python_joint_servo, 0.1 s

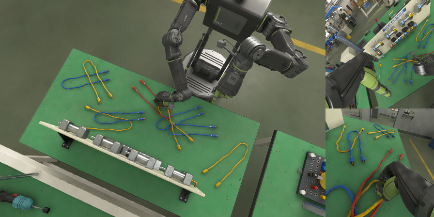R joints 88 1 -119 52 -112 88 -20, 644 -130 853, 42 -4 -91, -8 -100 0, 0, tips 18 38 106, 19 52 108, 7 44 71, -10 41 64, -21 39 57. L joints 118 24 -72 74 -102 101 -133, 545 119 1270, 0 0 -100, -100 0 0, 72, tips 15 12 123, 15 -106 124, 6 -43 74, -10 -40 66, -21 -39 60. Torso joints 397. Base. Camera 910 53 2110, -21 -12 -97, -50 87 0
right.servo_j([1.544, 0.013, -2.081, 0.905, -1.952, 1.530, -0.344])
right.gripper.move(0.000)
right.move_thumb(0.018, 0.038, 0.106)
right.move_index(0.019, 0.052, 0.108)
right.move_middle(0.007, 0.044, 0.071)
right.move_ring(-0.010, 0.041, 0.064)
right.move_little(-0.021, 0.039, 0.057)
left.servo_j([2.061, 0.422, -1.264, 1.287, -1.779, 1.761, -2.318])
left.gripper.move(0.072)
left.move_thumb(0.015, 0.012, 0.123)
left.move_index(0.015, -0.106, 0.124)
left.move_middle(0.006, -0.043, 0.074)
left.move_ring(-0.010, -0.040, 0.066)
left.move_little(-0.021, -0.039, 0.060)
torso.move(0.397)
base.move(0.000, 0.000, 0.000)

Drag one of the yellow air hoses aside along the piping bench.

right.servo_j([1.616, 0.076, -2.067, 1.024, -1.936, 1.572, -0.327])
right.gripper.move(0.001)
right.move_thumb(0.021, 0.058, 0.092)
right.move_index(0.024, 0.033, 0.093)
right.move_middle(0.007, 0.044, 0.069)
right.move_ring(-0.010, 0.041, 0.062)
right.move_little(-0.020, 0.040, 0.055)
left.servo_j([2.063, 0.424, -1.263, 1.293, -1.777, 1.764, -2.314])
left.move_middle(0.006, -0.043, 0.075)
